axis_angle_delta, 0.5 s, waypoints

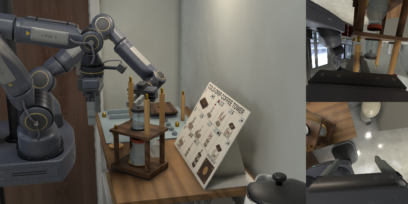R 241 -335 293, 0 0 -100, -20 -98 0, 110. L 398 -35 230, -56 -81 -17, 82 -57 0, 17. Base. Camera 172 -1631 712, 18 94 -28, 98 -19 -1

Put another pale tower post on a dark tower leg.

right position: 0.0 0.0 0.0; rotation: -0.07 -0.05 1.00 0.8
left position: 0.0 0.1 -0.5; gripper: 0.8
base: 0.0 0.0 0.0
